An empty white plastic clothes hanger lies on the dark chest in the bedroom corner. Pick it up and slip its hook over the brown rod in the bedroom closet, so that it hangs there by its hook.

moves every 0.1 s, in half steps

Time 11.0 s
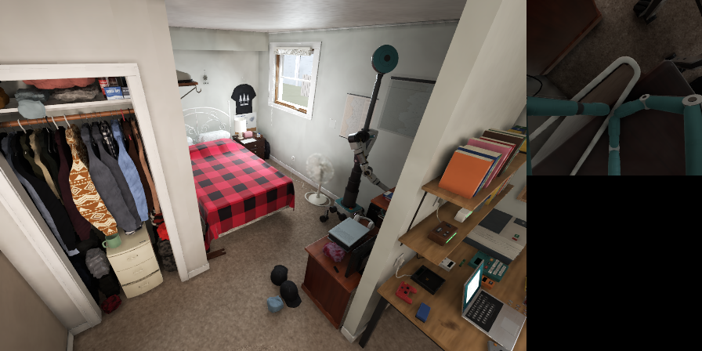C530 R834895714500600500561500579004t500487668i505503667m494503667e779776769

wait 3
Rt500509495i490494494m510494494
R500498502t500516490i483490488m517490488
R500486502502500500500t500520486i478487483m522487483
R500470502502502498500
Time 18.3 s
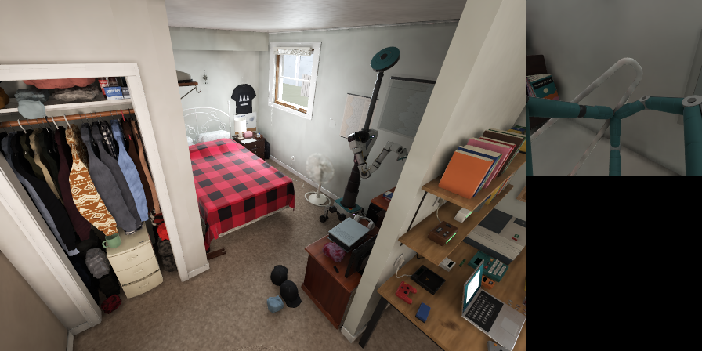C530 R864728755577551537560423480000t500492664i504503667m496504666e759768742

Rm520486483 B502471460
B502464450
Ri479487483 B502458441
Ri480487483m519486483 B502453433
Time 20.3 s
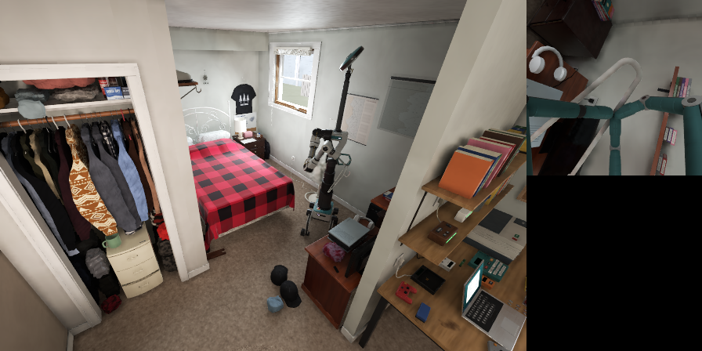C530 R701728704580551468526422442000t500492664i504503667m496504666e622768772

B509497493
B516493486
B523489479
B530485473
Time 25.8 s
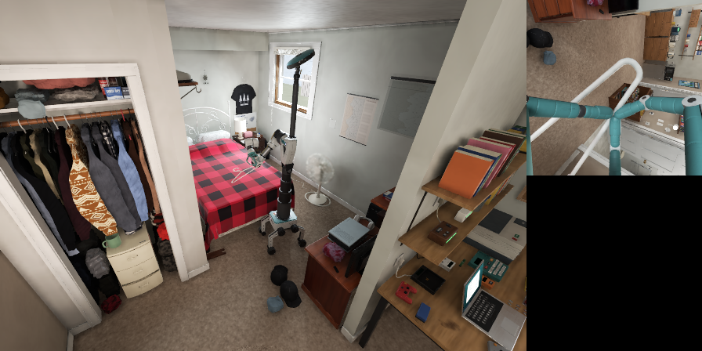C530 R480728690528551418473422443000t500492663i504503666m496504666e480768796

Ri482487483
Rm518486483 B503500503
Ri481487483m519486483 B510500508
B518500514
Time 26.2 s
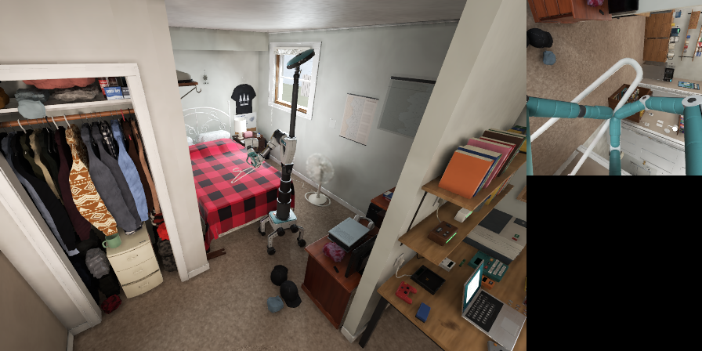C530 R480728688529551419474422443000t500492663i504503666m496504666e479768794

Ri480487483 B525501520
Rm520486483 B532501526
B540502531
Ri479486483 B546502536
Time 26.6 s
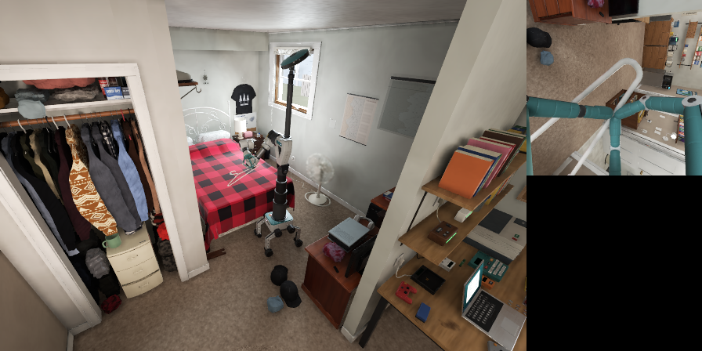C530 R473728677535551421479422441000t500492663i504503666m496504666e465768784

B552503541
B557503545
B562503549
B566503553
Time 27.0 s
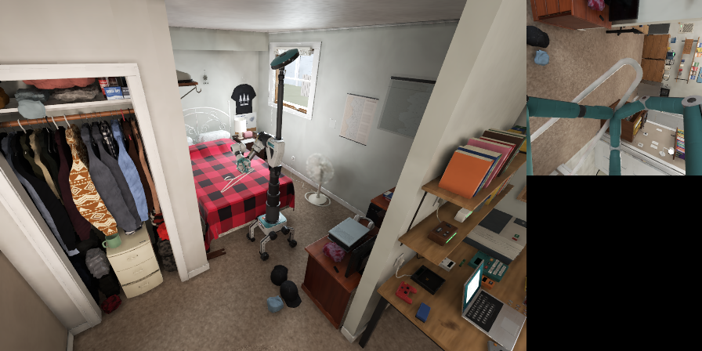C530 R463728657545551426487422438000t500492663i504503666m496504666e443768763

B569504556
B572505558
B575505559
B577505561
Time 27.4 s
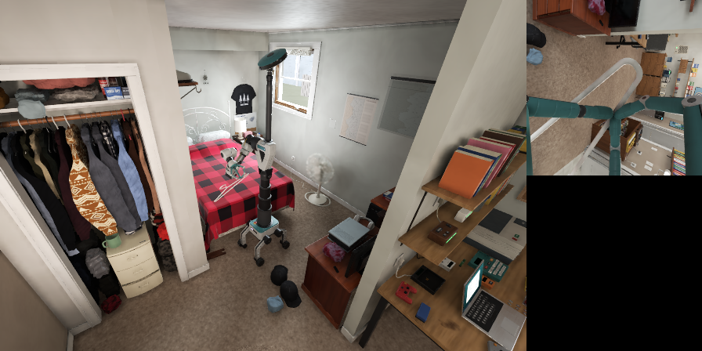C530 R455728631557551435497422437000t500492663i504503666m496504666e418768732

B577505562
B576505562
B576505560
B575505559
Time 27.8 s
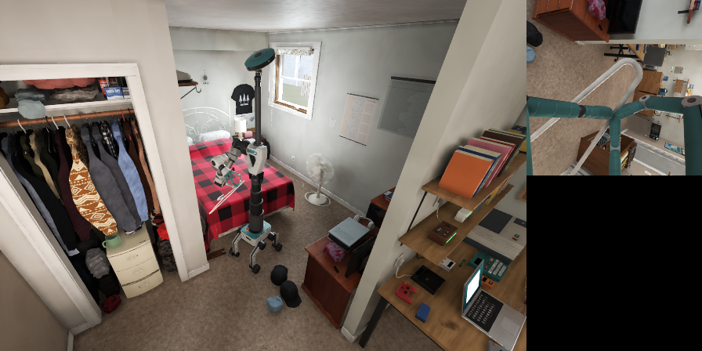C530 R451728602567551446508422437000t500492663i504503666m496504666e397768695

B572505557
B569504555
B565504552
B561503549
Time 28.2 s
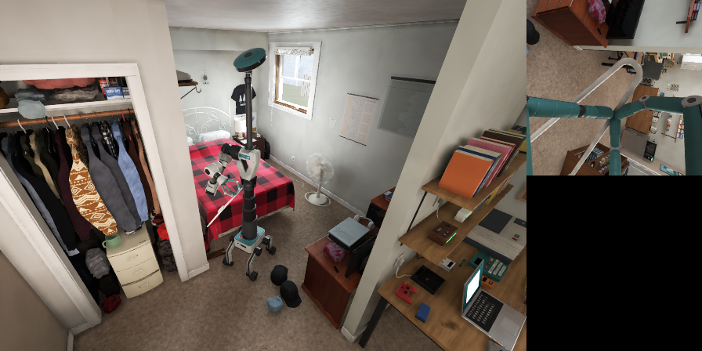C530 R452728575575551457518423439000t500492663i504503666m496504666e384768659

B556503545
B550502541
B544502536
B538502530
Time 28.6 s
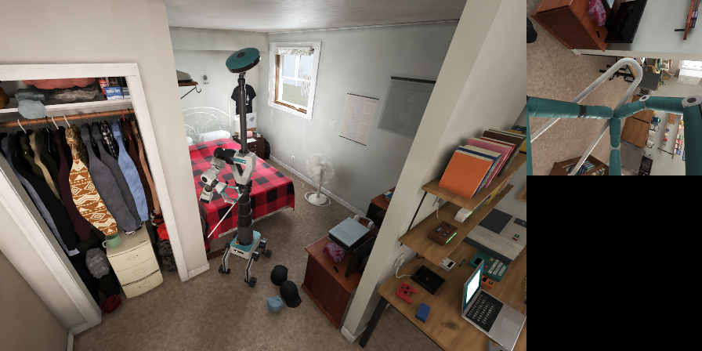C530 R456728557579551466524423442000t500492663i504503666m496504666e378768631

B531501525
B524501519
B516500513
B509500507
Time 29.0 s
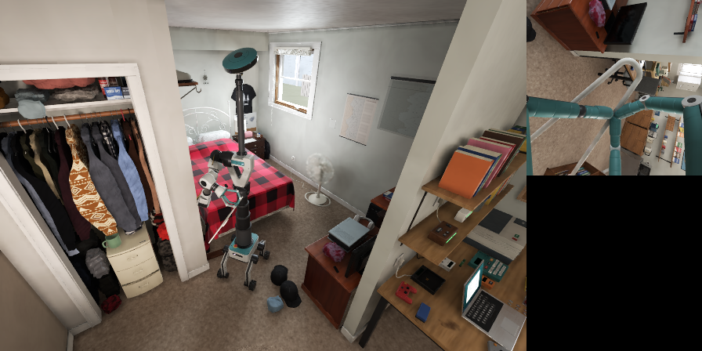C530 R458728549581551470527423443000t500492663i504503666m496504666e376768617

B505500502
B509499498
B519497496
B531495494
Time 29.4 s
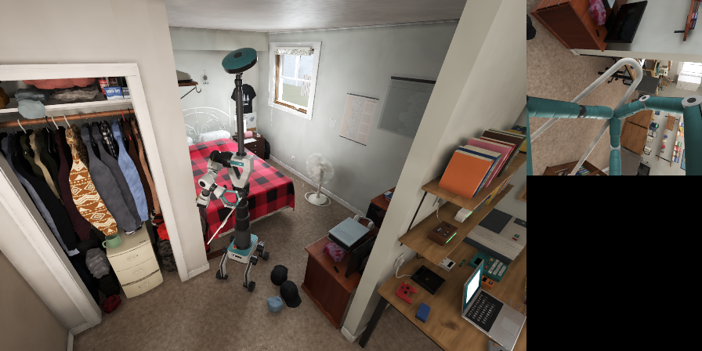C530 R455728545580551469527422443000t500492663i504503666m496504666e374768613

B541493492
B550492490
B557491489
B563490488
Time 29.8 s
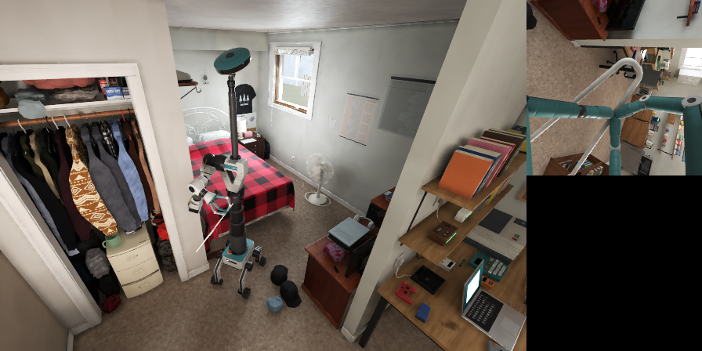C530 R441728526580551467525422442000t500492663i504503666m496504666e363768598

B567489487
B570489487
B571489487
B571489487
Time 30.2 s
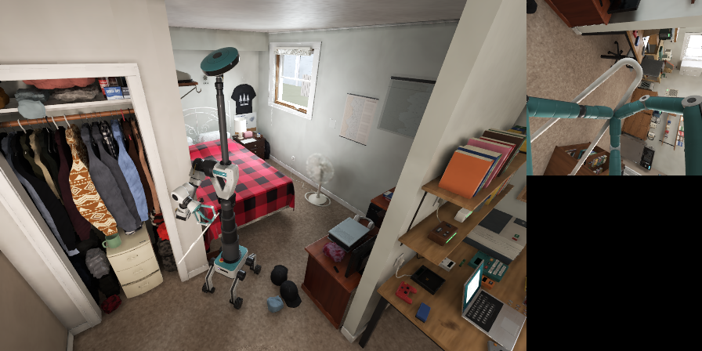C530 R421728502578551464523422441000t500492663i504503666m496504666e346768577

B568489487
B563490487
B557491489
B550492490
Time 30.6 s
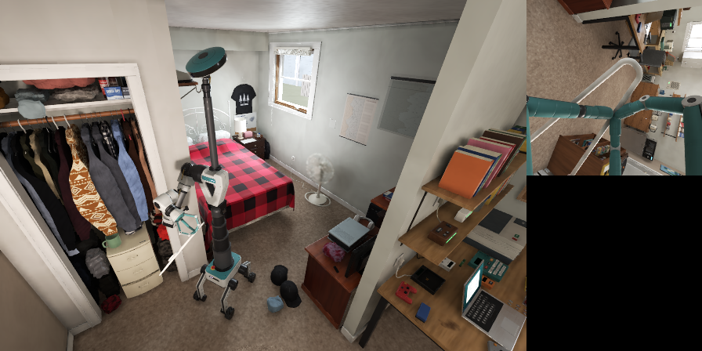C530 R402728481577551461521422440000t500492663i504503666m496504666e330768558

B541494492
B531495494
B520497496
B510498498
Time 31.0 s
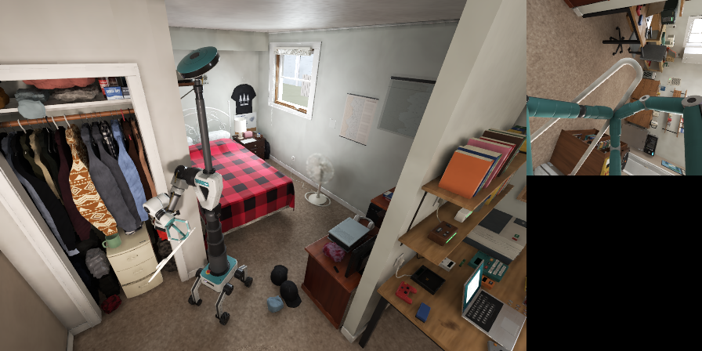C530 R393728471577551460520423440000t500492663i504503666m496504666e321768548

B505501497
B509504492
B518508484
B528511476
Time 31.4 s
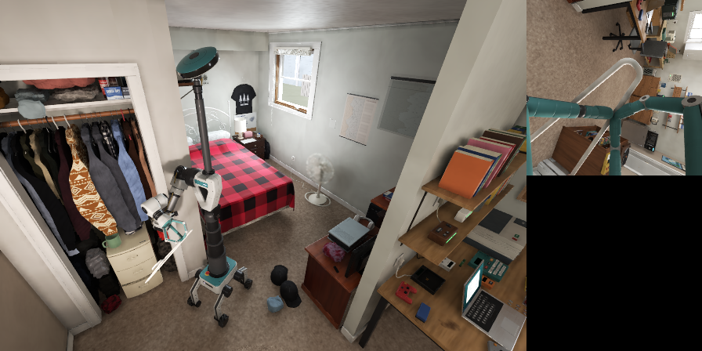C530 R389728467575551458518422440000t500492663i504503666m496504666e319768545

B536514468
B544517461
B551519456
B557521451
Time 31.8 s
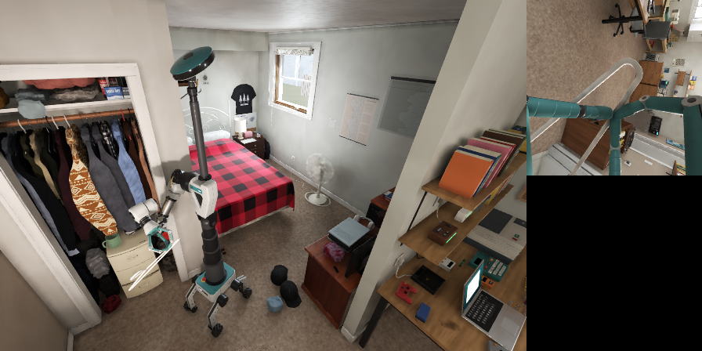C530 R373728448570551449511422438000t500492663i504503666m496504666e313768536

B561522447
B565523443
B568523441
B570524439
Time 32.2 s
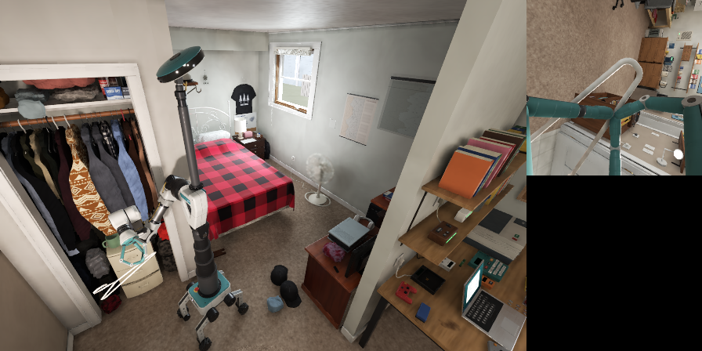C530 R347728426561551439501422437000t500492663i504503666m496504666e302768523

B570525439
B569525440
B567524442
B564523444
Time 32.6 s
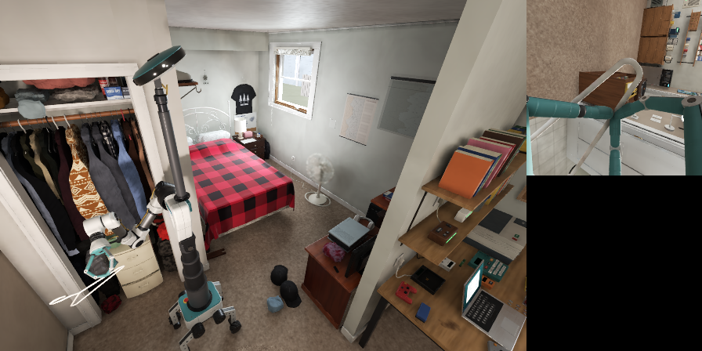C530 R315728408549551429490423438000t500492663i504503666m496504666e287768511

B560522448
B554520452
B548517458
B541515464
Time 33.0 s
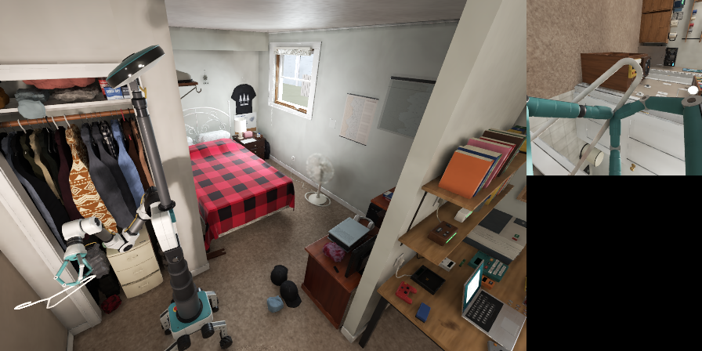C530 R289728398540551424482423439000t500492663i504503666m496504666e274768504

B533513471
B524510478
B516506486
hold
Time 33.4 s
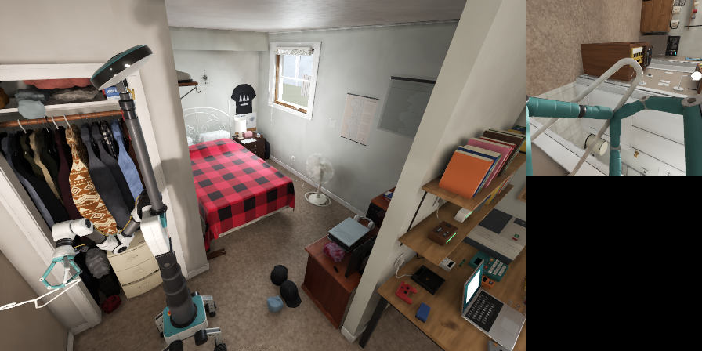C530 R277728395535551421479423440000t500492663i504503666m496504666e268768501

B502503495
B502507490
B505512481
B508518472
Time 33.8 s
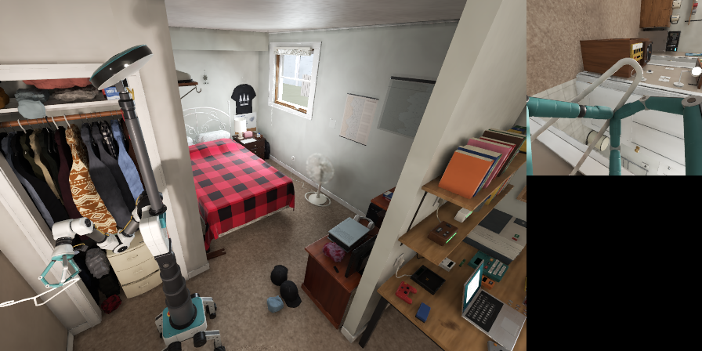C530 R274728395532550420476422442000t500492663i504503666m496504666e268768500

B511523463
B513528455
B515531448
B518535441
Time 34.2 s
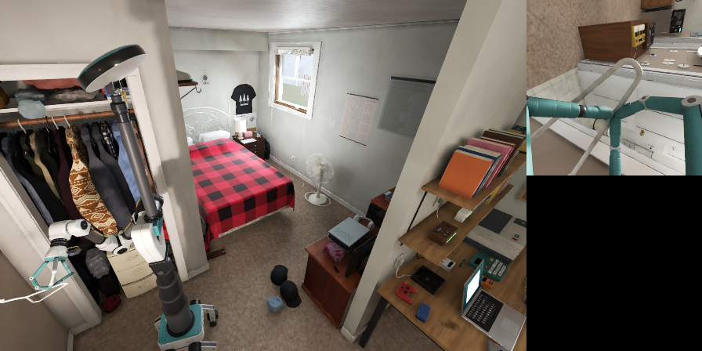C530 R263728392522551417469423445000t500492663i504503666m496504666e270768497

B520539435
B522542429
B523545424
B525547420
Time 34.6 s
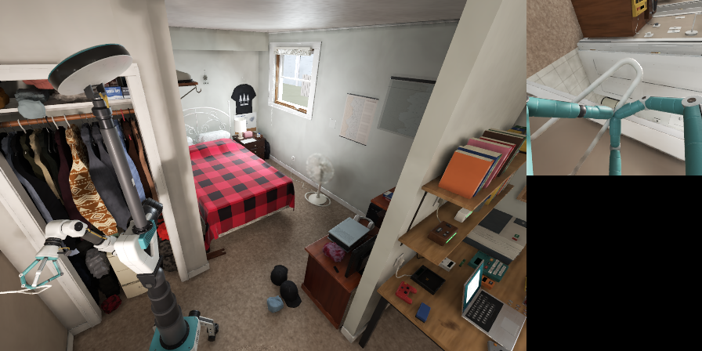C530 R245728392504551414458422453000t500492663i504503666m496504666e274768494

B526549417
B527550414
B527552412
B528552412
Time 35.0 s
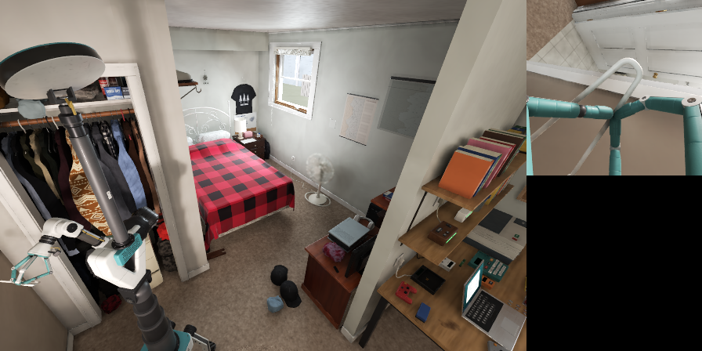C530 R224728398483551415448422464000t500492663i504503666m496504666e277768490

B528552412
B528551413
B526550415
B525548418
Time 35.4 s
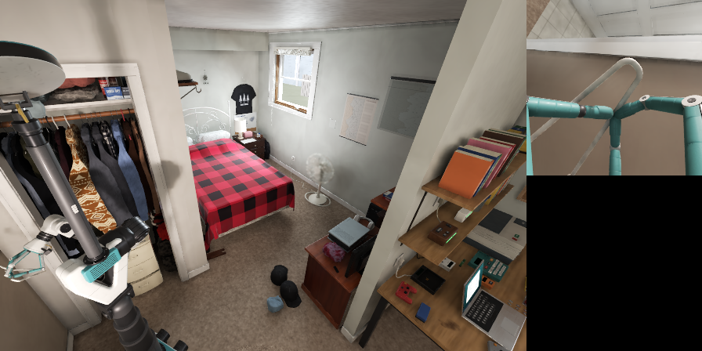C530 R205728407463551422441422478000t500492663i504503666m496504666e279768484

B524546422
B523544427
B521541432
B519537437
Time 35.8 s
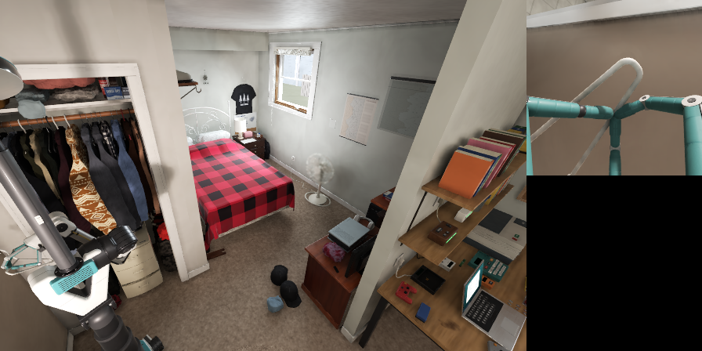C530 R191728419448551432438423490000t500492663i504503666m496504666e280768479

B517533444
B514529451
B511525459
B509520467
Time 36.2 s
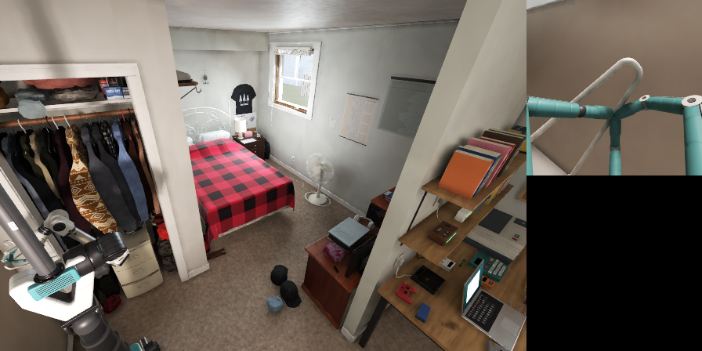C530 R184728428439551439437423499000t500492663i504503666m496504666e280768475

B507515476
B505510484
hold
hold
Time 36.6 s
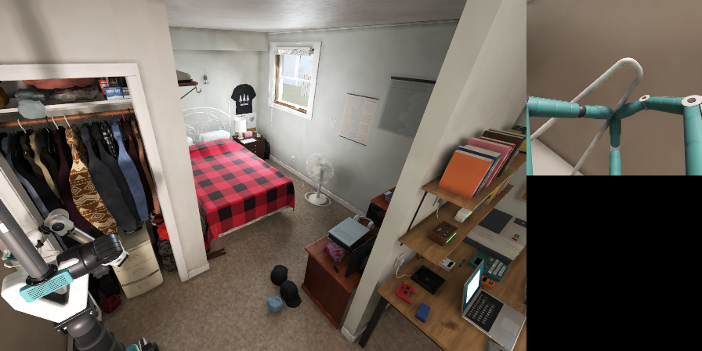C530 R182728431437551442437423501000t500492663i504503666m496504666e279768474

hold
hold
hold
hold
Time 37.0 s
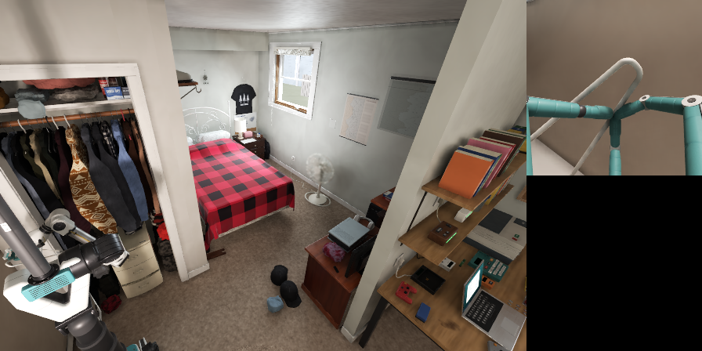C530 R182728432436551442437422501000t500492663i504503666m496504666e279768474

hold
R499494494e508492514
R499482494e523468542
R499466497e538436568
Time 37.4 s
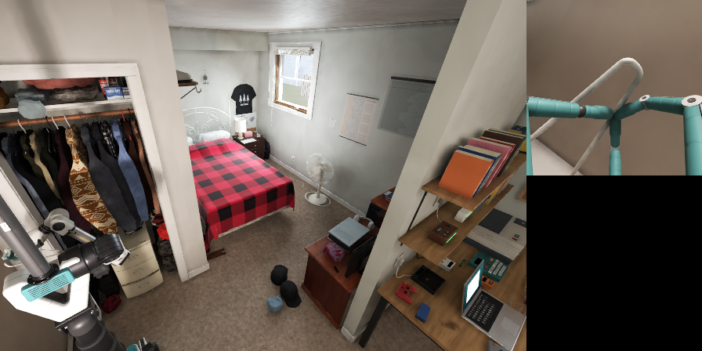C530 R182727431437551442437422501000t500492663i504503666m496504666e280767476

R501446498e543408583
R501432498e542392585
R500430496e537392573
R500432496e533396560
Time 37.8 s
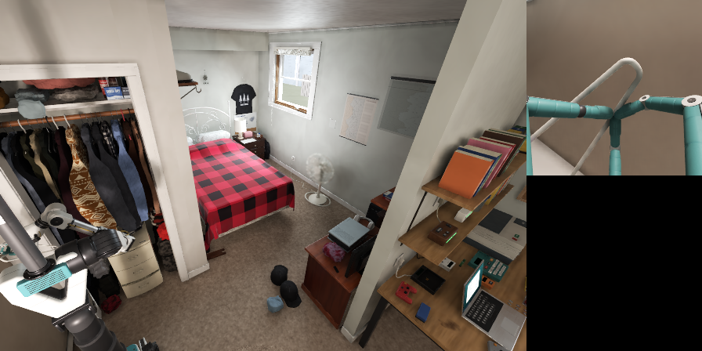C530 R182718431436551442437423501000t500492663i504503666m496504666e285752488

R500438496e534402552
R499444497e534404547
R499454497e539410543
R499472497e533432537
